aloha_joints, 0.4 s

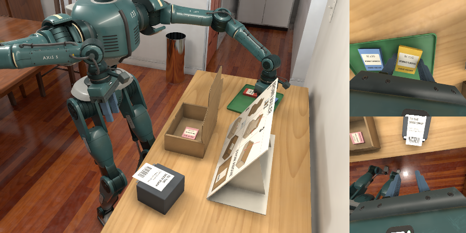R joints 127 69 -116 125 101 -81 23, 387 -269 256, 15 8 -98, 50 -86 1, 39. L joints 85 45 -112 53 103 -67 -3, 559 426 36, 0 0 -100, -15 -99 0, 53. Torso joints 429. Base. Camera 1077 -733 831, -55 60 -59, 73 68 1
[1.482, 0.789, -1.962, 0.928, 1.804, -1.171, -0.046, 0.48, 2.212, 1.208, -2.017, 2.174, 1.765, -1.422, 0.394, 0.35, 0.429, 0.000, 0.000, 0.000]

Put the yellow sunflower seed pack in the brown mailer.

[1.683, 1.049, -2.014, 1.448, 1.677, -1.233, 0.293, 0.39, 2.210, 1.209, -2.019, 2.175, 1.762, -1.420, 0.395, 0.35, 0.430, 0.000, 0.000, 0.000]
